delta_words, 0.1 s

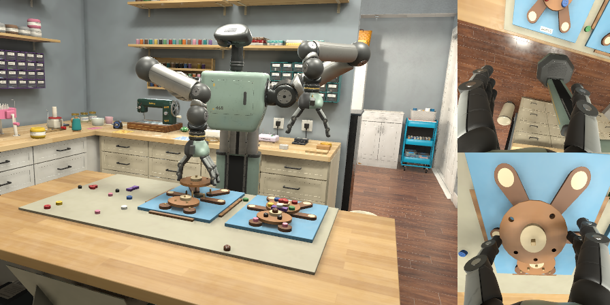R -106 374 1377, 0 100 0, 97 0 -26, 109, tips 0 -65 146, 23 77 145, 0 62 147, -23 78 145. L 311 191 1459, 0 100 0, -98 0 21, 126, tips 0 76 145, 23 -74 147, 0 -74 147, -23 -74 147. Base. Camera 1324, 1 19 98, 100 -4 0

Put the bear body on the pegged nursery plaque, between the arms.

R right 11 down 8 near 8 cw 6 close 14t500526503i500500500m500458499r500500500 L right 0 B500500500
